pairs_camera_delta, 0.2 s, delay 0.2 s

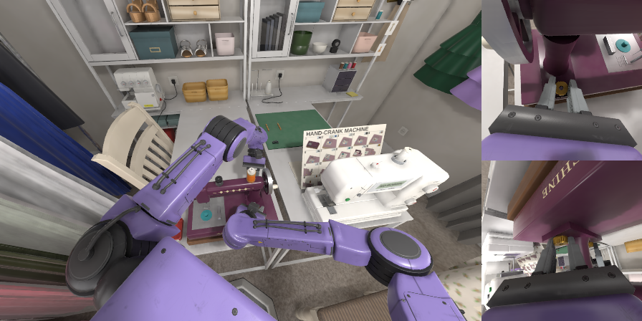R 65 190 638, 34 -2 94, -89 -34 31, 26. L 49 104 717, -11 99 5, -99 -11 11, 25. Base. Camera 719, 0 -68 -74

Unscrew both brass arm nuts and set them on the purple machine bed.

R: position x=+1 y=-3 z=-2 rotation rx=-0.8 ry=-35.9 rz=-39.7 grip=-26 | L: position x=-4 y=+0 z=+0 rotation rx=+0.1 ry=-36.2 rz=-39.6 grip=-25 | base forward=+0 left=+0 turn_left=+0.0
